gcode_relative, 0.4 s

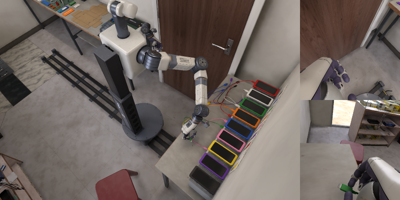R -28 -625 874, -18 -33 -93, -89 45 1, 4, tips 18 31 106, 19 55 108, 7 45 64, -10 42 58, -22 41 52. L 365 63 946, -51 -44 -74, -86 21 47, 14, tips 17 -26 106, 17 -67 108, 7 -43 74, -10 -40 66, -21 -39 60. Base. Camera -452 -865 2104, 31 45 -84, 72 -69 -10

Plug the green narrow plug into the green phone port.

T1 G91 G1 X26.7 Y13.0 Z85.6 A0.5 B1.7 C2.9 S0.0
T1 M100 (thumb) 0.7 4.1 -1.8
T1 M100 (index) 1.2 -2.5 -2.0
T1 M100 (middle) 0.0 -0.1 -1.0
T1 M100 (ring) 0.2 0.9 -2.1
T2 G91 G1 X0.0 Y0.0 Z0.0 A0.0 B0.0 C0.0 S14.5
